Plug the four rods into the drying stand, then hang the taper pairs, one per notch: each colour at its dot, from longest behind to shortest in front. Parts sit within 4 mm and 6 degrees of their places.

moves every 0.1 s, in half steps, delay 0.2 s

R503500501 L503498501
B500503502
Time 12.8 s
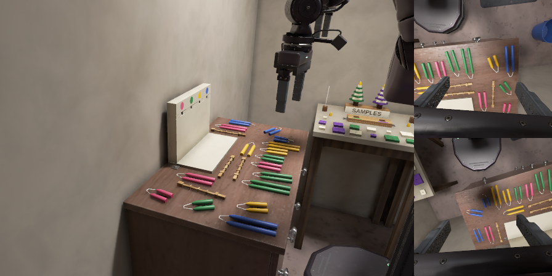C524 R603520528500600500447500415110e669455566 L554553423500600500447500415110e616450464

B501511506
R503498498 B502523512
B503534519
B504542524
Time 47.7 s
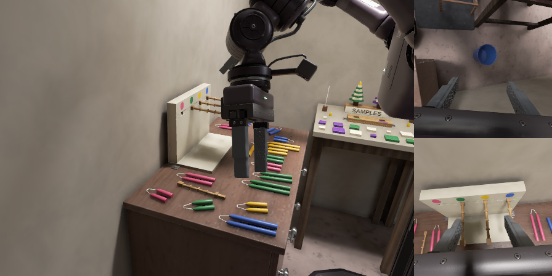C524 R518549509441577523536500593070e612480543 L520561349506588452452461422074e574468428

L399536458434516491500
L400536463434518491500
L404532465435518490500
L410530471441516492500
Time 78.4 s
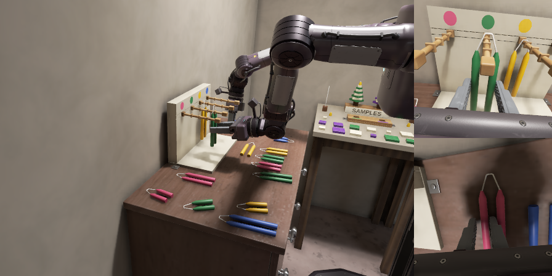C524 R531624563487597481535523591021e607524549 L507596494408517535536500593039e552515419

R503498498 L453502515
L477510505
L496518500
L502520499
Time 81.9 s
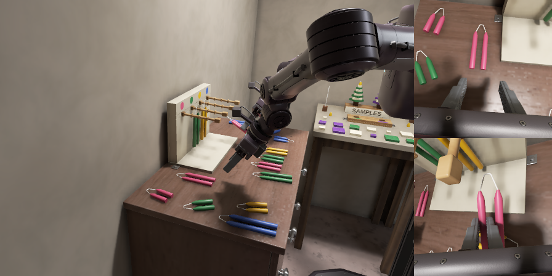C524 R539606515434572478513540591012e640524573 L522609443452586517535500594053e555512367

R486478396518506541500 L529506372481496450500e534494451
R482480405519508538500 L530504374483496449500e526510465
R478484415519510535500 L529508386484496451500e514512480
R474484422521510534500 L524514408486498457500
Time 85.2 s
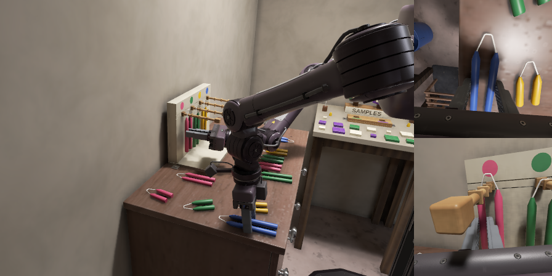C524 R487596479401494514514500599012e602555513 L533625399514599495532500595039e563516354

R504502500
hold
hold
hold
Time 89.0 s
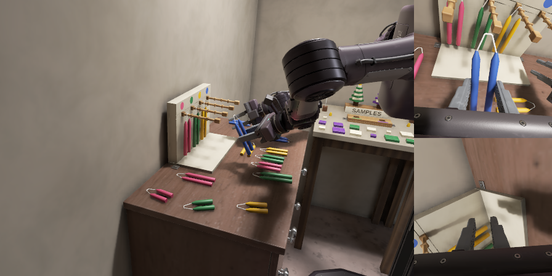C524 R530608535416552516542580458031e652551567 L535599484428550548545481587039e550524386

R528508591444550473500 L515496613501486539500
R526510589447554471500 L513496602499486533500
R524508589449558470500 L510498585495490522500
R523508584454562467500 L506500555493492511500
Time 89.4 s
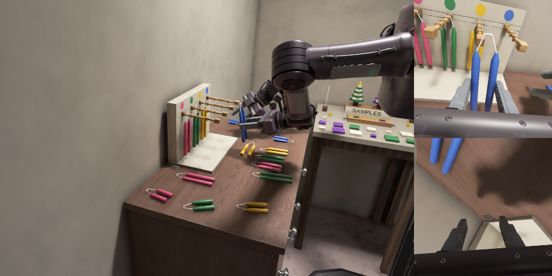C524 R535610556432572515530545416053e656549569 L537597510413526541541493591039e554530421

R523506580459566467500e422490484 L502500522
R520506563466560467500
R516506542477546470500
R513508520488528477500
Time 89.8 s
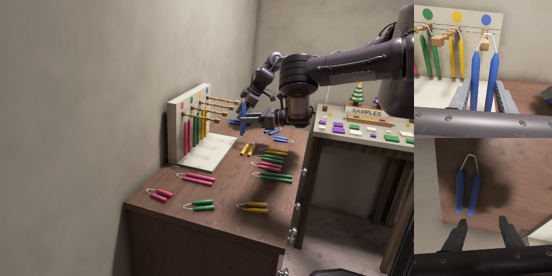C524 R541613576457590511492508401053e645548567 L538597523408517535535500594039e561537434

R507502507495512489500 L503498498501500502500
hold
hold
hold
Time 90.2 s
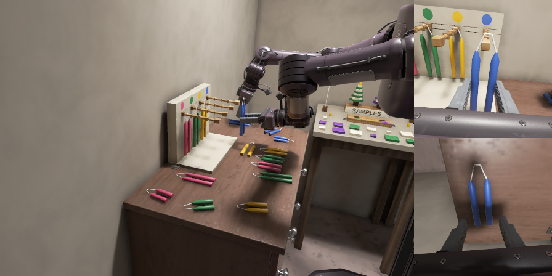C524 R543614583475597508469499405053e633545564 L538597523408517535536500593039e561536434

L501498497
R500498496
R500498493 L498498497
R500498493 L497498495
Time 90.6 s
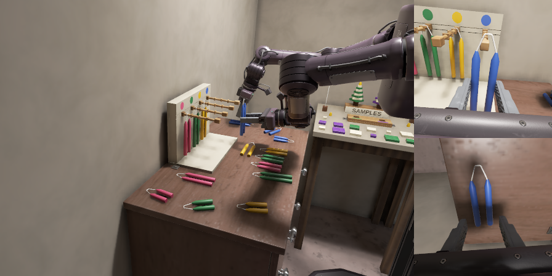C524 R543614583475597508469500405053e633545564 L539597523408517535536500593039e562536434

hold
hold
hold
R500526500 L489496502
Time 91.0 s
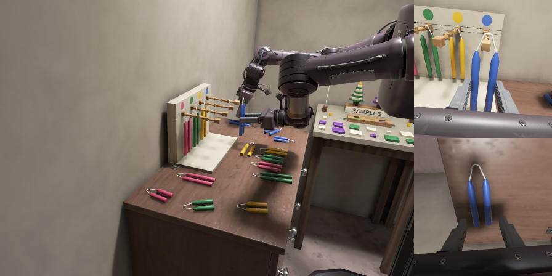C524 R542614582475597508469500405053e633545564 L538597523408517535536500593039e561536434

R499554503 L472494508
R501552502 L448494518501500502500
R500530500500500500460 L429494525502502503500
R502512499500500500460 L425496527502502503500
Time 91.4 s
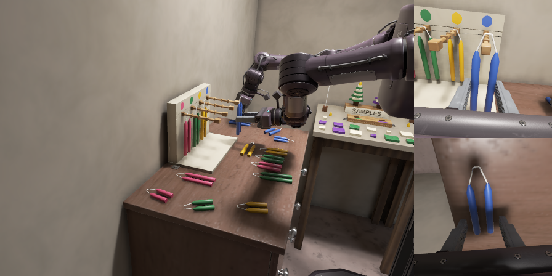C524 R542622583475597508469500405053e632547562 L533597525408517535535500594039e561536434

R502502496503500501460 L425494527502500503500
L427494526
R502496496500500500500 L430496524
R503496498500500500460 L453502515
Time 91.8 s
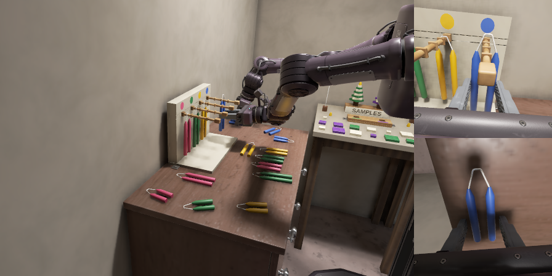C524 R542625583475597508469500405053e632549562 L518596530407514535535500594039e563537436

R502496496500500500500 L478510506500502500500
L495516499
L499516498
L502508499
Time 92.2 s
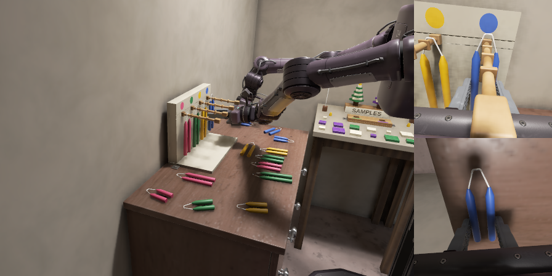C524 R542625583475597508469500405040e632549562 L507598535408514536536500593039e566539439

hold
L502498496
hold
hold
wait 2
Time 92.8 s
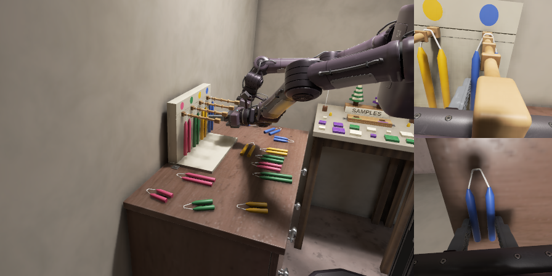C524 R542625583475597508469500405040e632549562 L507600535408514536536500593039e567541440

R503498498 L504498495
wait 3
L501496497500500500514
hold
R502496496
L502498496
hold
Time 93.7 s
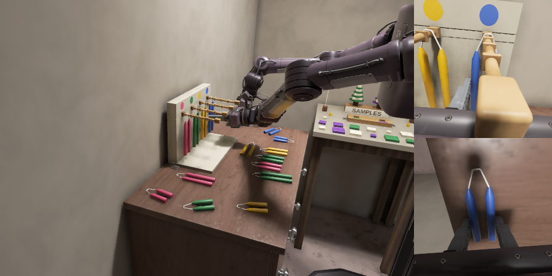C524 R542625583475597508469500405040e632549562 L507600535408514536536500593039e567541440

hold
hold
hold
R502488496501498502500 L517498490
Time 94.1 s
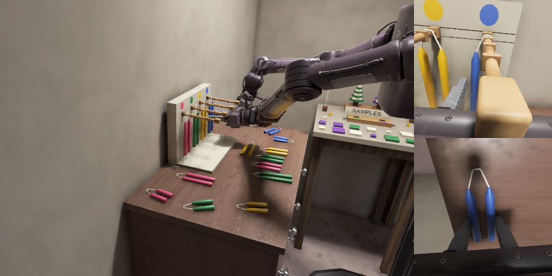C524 R542625583475597508469500405040e632549562 L507600535408514536536500593053e567541440

R502472496504492502500 L547498478
R501466495510478508500 L576496467
R500470484521458515500 L597496459500500500500
R500478474531442521500 L596502442489498490500
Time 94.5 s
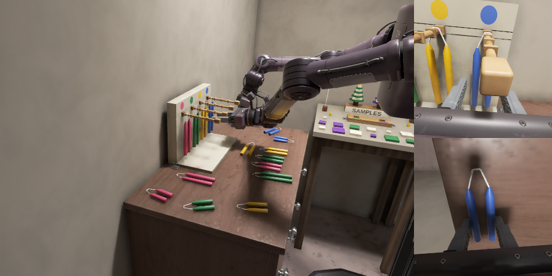C524 R542621583473596509474502403040e634548563 L514600532408514536536500593053e565540439

R501478464537434522500 L578510417474498473500
R502476457542434523500 L550514397465500465500
R500476451547436523500 L525514384463500462500
R501478448551438518500 L507512385465498463500
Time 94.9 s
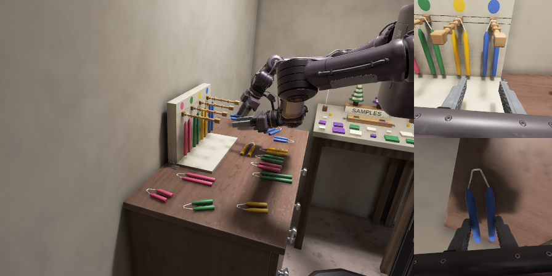C524 R542617578454587515516525404040e647548568 L533601518411530533537507593053e559538428

R504478449554442516500 L494510394469498465500
R504476449558446514500 L485512403476498468500
R504476446561448512500 L482512413481498469500
R502476442563450511500e509490504 L477510420485498472500e594594447
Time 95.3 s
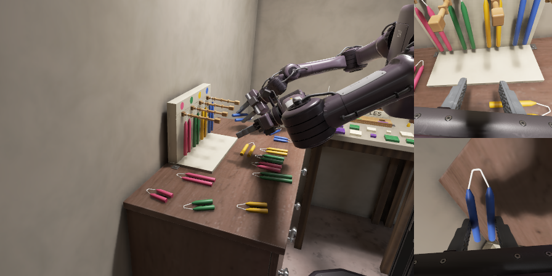C524 R542612566435573521548561437040e660544572 L534604494423561521540519590053e560555398

R504478441565452507500 L470508424486496473500e600588476
R500476439569456505500 L464508426488494472500e601576511
R500478439569460502500 L458508427490494469500
R500478439571464501500 L449510424494492466500
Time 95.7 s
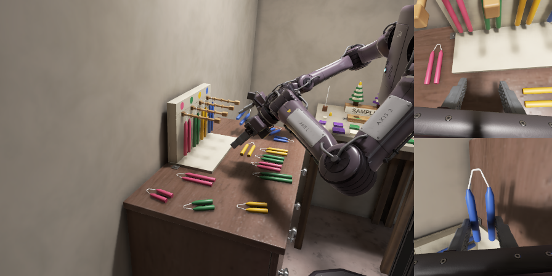C524 R543607554422557526557582494040e663542573 L529607478439578512543520588053e579575385

R499478437574466499500 L442514421494488464500
R498478436575468496500 L433516421496486458500
R495480435576470494500 L426516428498486454500
R494480436576474491500e426520475 L431516441501488455500
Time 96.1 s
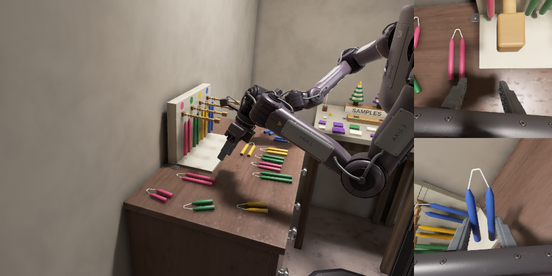C524 R543603540415543530552568551040e658545571 L517610461462592504542513590053e598586400

R492482437578476490500 L445512461499488461500
R487482445572480491500 L465506477498492473500
R482484459560486494500 L485498491500496488500
R484488474542492496500
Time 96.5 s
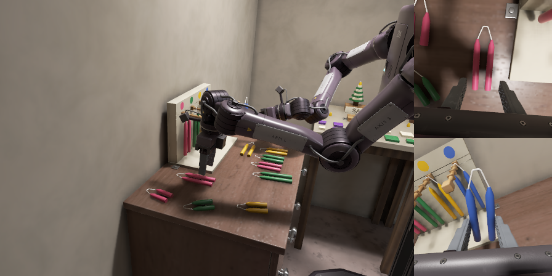C524 R541600527411531533541524588040e643550566 L504615449493600502537501593053e588579418

R494492490520496497500
hold
hold
R502500499
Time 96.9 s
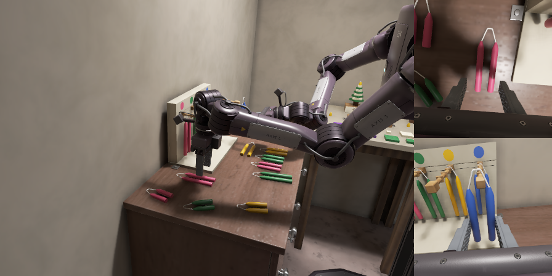C524 R538598523410525535536500593040e634552560 L503615449496600502536500593053e585577419

hold
hold
R503500498
L501496502
hold
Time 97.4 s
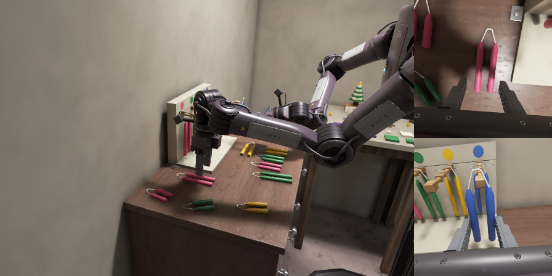C524 R538598523410525535536500593040e634552561 L502615449496600502536500593053e585577419

hold
hold
R489498505 L500524504
R474498511 L498546508
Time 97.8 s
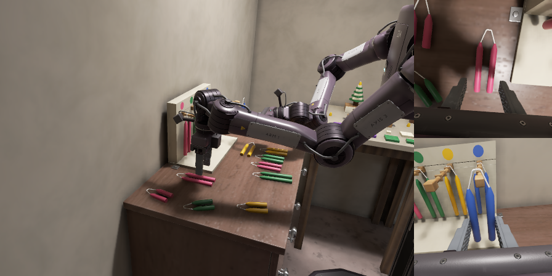C524 R538598523410525535536500593040e634552561 L502614449496600502536500593053e585576419

R458498516 L498546504
R449496520 L500532500
R446494519498500501500e491490501 L502522499500500500500
R448494518e486492497 L504512500500500500460
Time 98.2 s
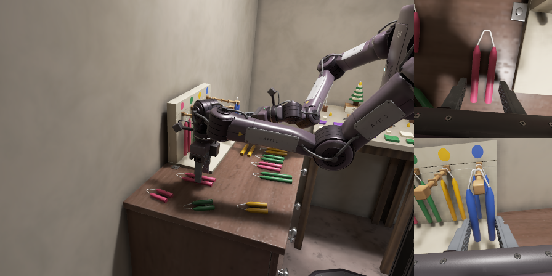C524 R531598526410525535536500593040e633551561 L501623450496600502536500593053e584577416

R449494520 L502504499500500500460
R450496519 L502500499500500500460
R465504512 L502498499500500500460
R483510506 L503498498500500500460
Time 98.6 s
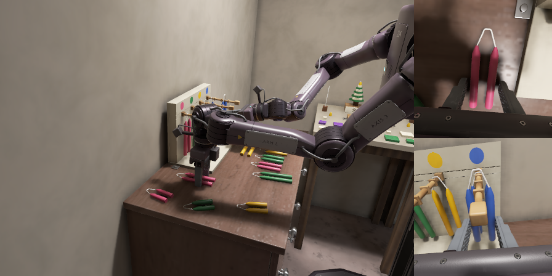C524 R518598531410525535537501593040e631550560 L502626450496600501536500593044e583577414

R496516500
R499516498
R502510499
hold
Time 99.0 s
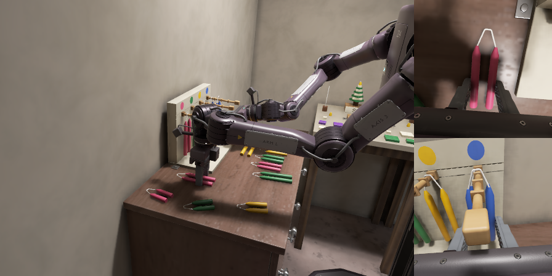C524 R514601532410525535536501593040e629551559 L502626450496600501535500593040e583577414

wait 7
R503496501500500500514
hold
R502498499
hold
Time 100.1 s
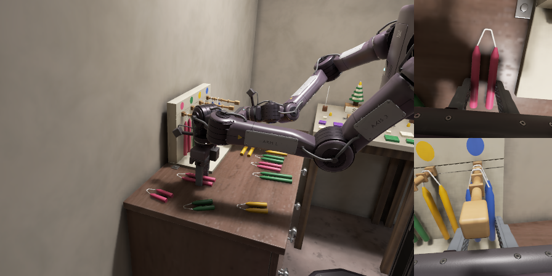C524 R514601532410525535536501593040e629552558 L502626450497600501536500593040e583577414

hold
hold
R519498493 L501488502501500506500
R547498481 L498474504505500511500
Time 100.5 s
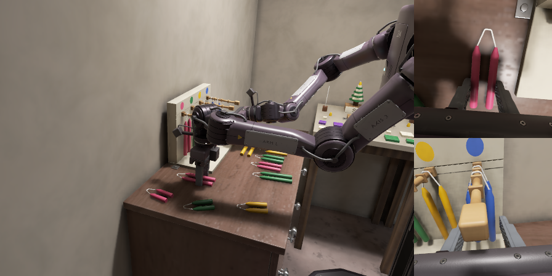C524 R514601532410525535536501593054e629552558 L502626450497600501536500593040e583577414

R573500470496502500500 L498470504509500527500
R590500459488504500500 L500474507518498552500
R582506454474510492500 L507478507524500565500e565546369
R555518452458520481500 L516478511525502564500e550518336
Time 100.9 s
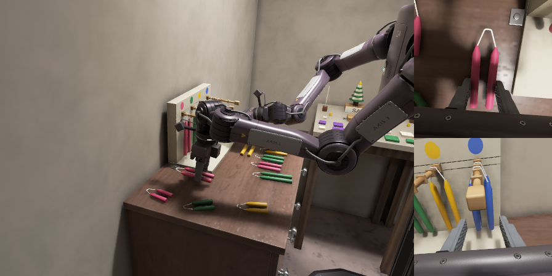C524 R523602529410526535537502593054e632552560 L501621451486599505535501594040e587580412

R530524453449528475500 L521478515524502558500e518482330
R515524460449530475500 L522480517521502550500e495458353
R512520469452534475500 L522480517518502545500e484452393
R514518477453538477500 L521478515516502542500e481458430
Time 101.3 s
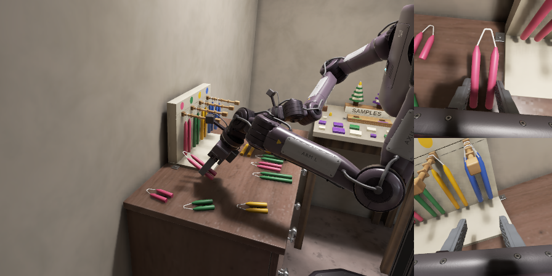C524 R536605519419547536550522583054e637556559 L504616454443580520535501594040e597584380

R517520482450542476500 L523478514516500542500e484474463
R517520485449550475500 L525472518518500545500e494492490
R516518488449556475500 L530464522521500553500e507512515
R517516490451560474500 L536456532522498564500e520530540
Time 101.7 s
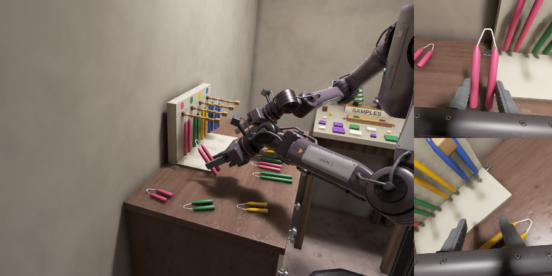C524 R538610513441573534576537554054e646576544 L508612458422555530536500593040e594575362

R519516493452560471500 L538452540522498564500e524540558
R520512497456560471500 L530452549518498552500
R521510499461556467500 L517462546512500535500
R517508501469542468500 L505478527
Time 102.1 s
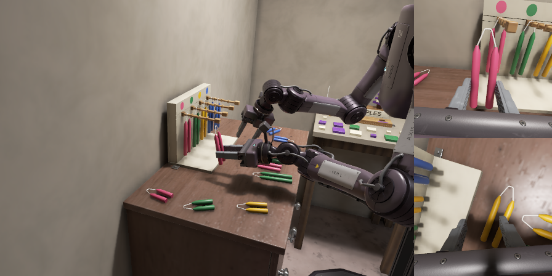C524 R542614510471593521596529501054e642585520 L515603464407512536536500593040e597580369

R514506501478526471500 L502494508502500503500
R509500499
R504498500498502497500
hold
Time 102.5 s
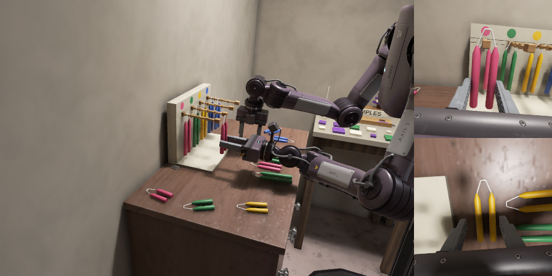C524 R546616510499600503594502466054e633583511 L517599471407495536536500593040e598583376

hold
hold
hold
L500500500
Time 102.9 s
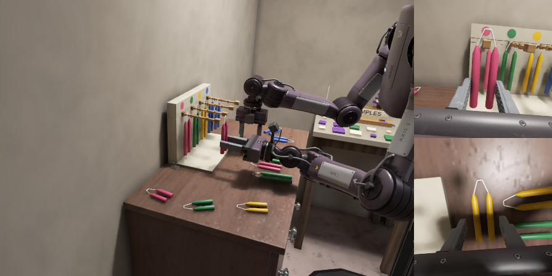C524 R546616510501600501594500465054e632583511 L517599470407495536536500593040e599583376

R503500501 L501500502
hold
hold
hold
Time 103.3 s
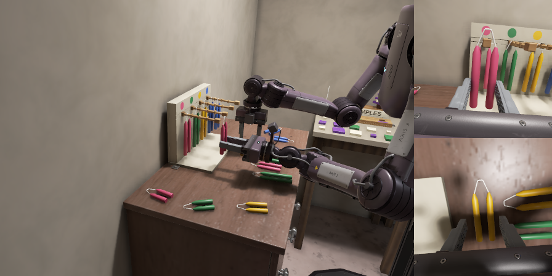C524 R546617510501600502594500465054e632583511 L517599471407495536536500593040e598583376

R502522496 L489494505
R500542493 L474490511
R500542493 L458492516
R501530497500500500460 L450496521
R503514501500500500460 L446496523
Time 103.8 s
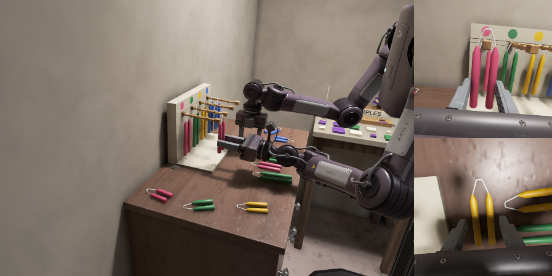C524 R546621509501600502594500465054e633584509 L514598472407495536536500593040e597583377

R503502501501500502460 L445494522
R503498501501500502460 L448494522
R503498501500500500490 L451496520
R503498501500500500490 L466504514
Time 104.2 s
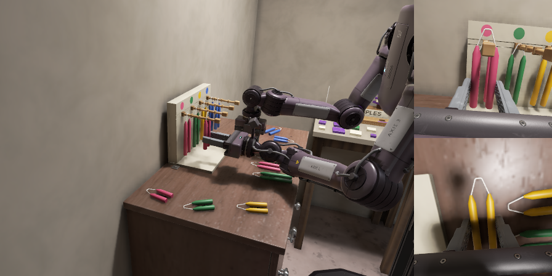C524 R546626509501600502594500465040e634584508 L502598476407495536536500593040e592583384

R502498499500500500490 L483512506
L495516503
L500516500
R503498501 L502510499
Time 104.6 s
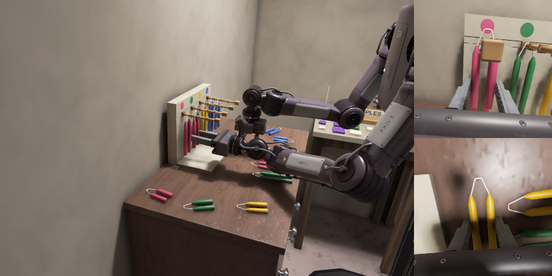C524 R546626509501600502594500465039e634584508 L494599480407495536536500593040e589582389

hold
hold
hold
L503498501
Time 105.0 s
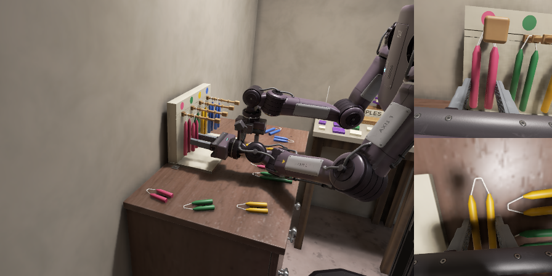C524 R546626509501600502594500465039e634584508 L493601480407495536536500593040e589582390

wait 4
L503496501
L504496500
hold
hold
hold
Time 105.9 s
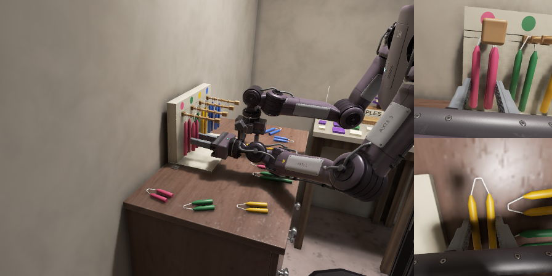C524 R546626509501600502594500465039e634584508 L493601480407495536536500593040e589582390

L502498499500500500514
hold
hold
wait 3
R501488502499498503500 L517498494
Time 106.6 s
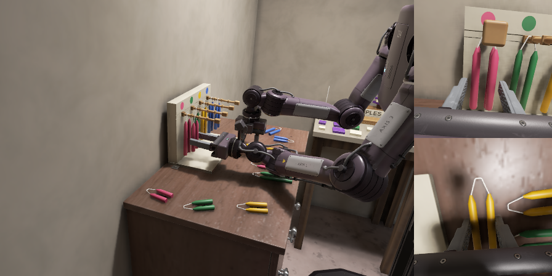C524 R546625509501600502594500465039e634584508 L493601480407495536536500593052e589582390

R500470500501494506500 L546498483497500499500
R497462499506484517500 L554504477487500487500
R490470499510470536500 L538514474471500468500
R485480498516458549500 L517520471460502457500
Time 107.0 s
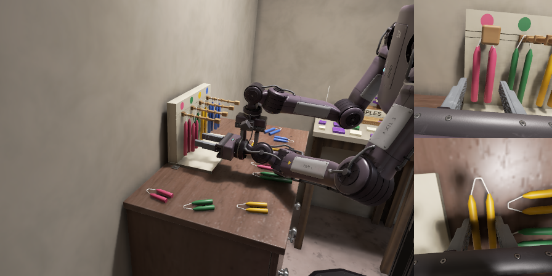C524 R545622509497600503595504468039e634584509 L499602478407498536536501593054e591583387

R484486496523454556500 L501522467455504453500
R482486494528454558500e588518498 L487520463458502455500e459462464
R484484496536456555500 L484516463465502458500e467470476
R484480496543458551500 L481512462471500464500e491492494
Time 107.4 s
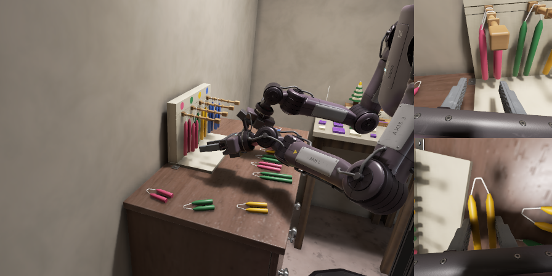C524 R542617508459591509591541502039e649589509 L502606471413537532540517590054e589579375

R486476492549462550500e546486587 L483510464476500468500
R488470491554466547500e517478588 L481510462479500466500
R490468495560472541500e495478569 L478510457481500465500
R488464496567478536500e479484539 L472512447480500460500
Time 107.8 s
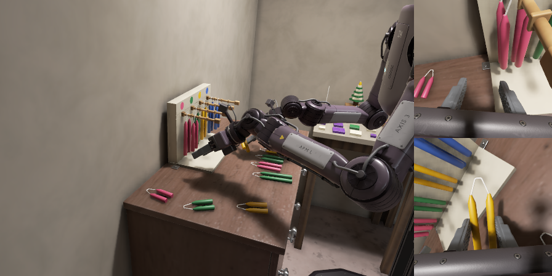C524 R538613507425563518563563545039e663589521 L497609462427564521546524586054e586576373

R488458496572484533500 L465510435482498455500e488514603
R488452496574490530500 L460510424483496449500e459490609
R488448496576498524500 L458508416487494447500e433460602
R485452498571502520500 L459506417489494448500e414434574
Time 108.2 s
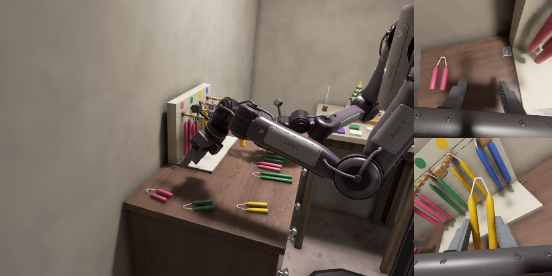C524 R535605506408529528538542582039e661585531 L490611449450586510551520583054e588581390

R484462500559504516500 L460504424492492453500e408416537
R488474503540504511500 L467502434498492462500e417416506
R497486502519502505500 L473504444502494476500e432426485
L484504463502496487500e458448481
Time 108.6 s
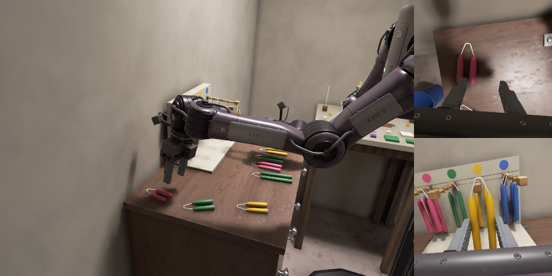C524 R531596506407500536536504593039e652585529 L480614432486599502552506585054e572569405

R504498500 L497500483
L503498498500498500500
hold
hold
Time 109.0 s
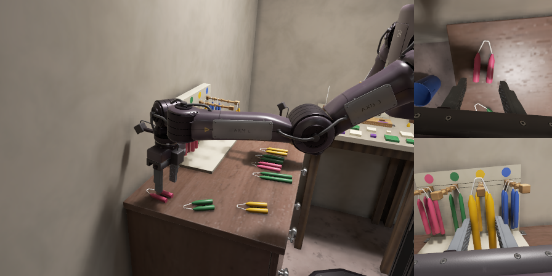C524 R531595506407497537537499593039e651585528 L477615425495600503551500586054e563559403

hold
L503496501
hold
L505496501
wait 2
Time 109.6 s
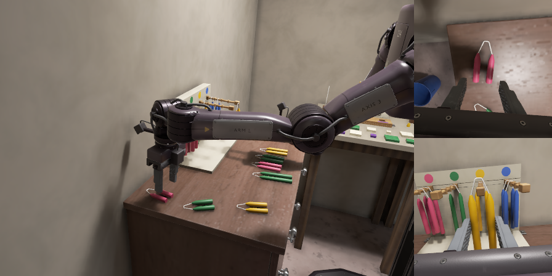C524 R531595506407497537537499593039e651585528 L477615426495600503550500587054e563559403

hold
R490498506
R474498511498498501500
R459498518
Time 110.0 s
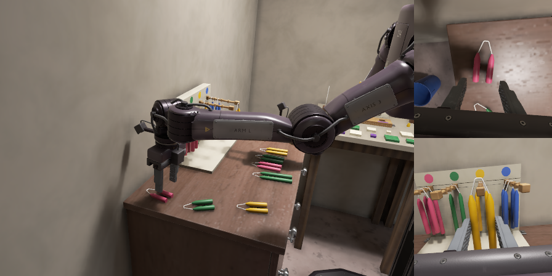C524 R531595506407497537537500593039e651585528 L477615426494600503550500587054e563559403

R450496521500500500500
R448496522
R447496521
R448496522 L504496500
